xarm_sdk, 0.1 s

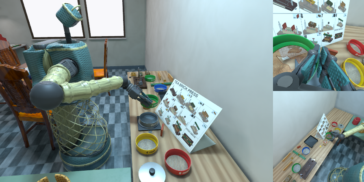R 679 -356 162, 78 -24 -57, -29 -96 1, 5. Camera 633 -1196 689, -4 89 -46, 100 4 -1
arm.set_servo_cartesian([678.7, -355.7, 161.7, 178.9, -55.1, -16.1])
arm.set_gripper_position(41)

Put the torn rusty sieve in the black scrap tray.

arm.set_servo_cartesian([682.8, -305.4, 172.3, 179.8, -54.9, -15.3])
arm.set_gripper_position(0)
